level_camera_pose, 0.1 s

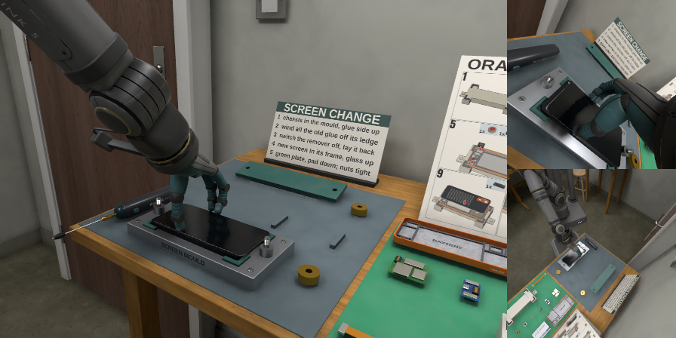R -77 247 475, -1 100 3, 57 -2 82, 58, tips 13 4 104, 18 76 105, 4 75 104. Base. Camera 286, 1 34 94, 100 -2 0
R481562369499600503557498582058t500500500i500500500m500500500 B500500500

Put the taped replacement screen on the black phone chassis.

R481562368499600503557498582061t500498500i500500501m500502501
